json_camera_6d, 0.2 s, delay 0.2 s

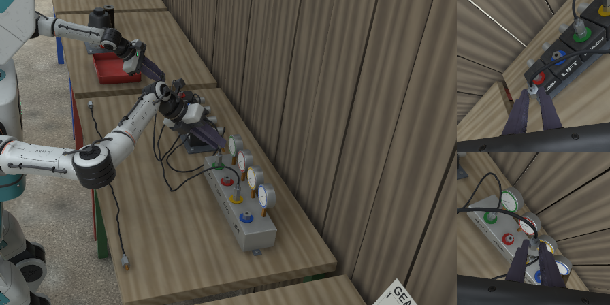R -32 -28 1674, 63 49 60, 73 -10 -68, 20. L -264 -289 2189, 59 44 68, -14 88 -44, 20. Base. Camera 1144, 9 -83 -55
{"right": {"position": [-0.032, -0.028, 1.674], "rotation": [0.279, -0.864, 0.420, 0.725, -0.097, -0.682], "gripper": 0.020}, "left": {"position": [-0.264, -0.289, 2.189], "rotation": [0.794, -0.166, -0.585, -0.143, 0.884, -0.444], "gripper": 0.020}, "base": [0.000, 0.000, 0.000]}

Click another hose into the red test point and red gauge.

{"right": {"position": [-0.007, 0.006, 1.733], "rotation": [0.427, -0.870, 0.246, 0.747, 0.186, -0.638], "gripper": 0.000}, "left": {"position": [-0.219, -0.287, 2.205], "rotation": [0.798, -0.383, -0.466, -0.033, 0.744, -0.668], "gripper": 0.000}, "base": [0.000, 0.000, 0.000]}
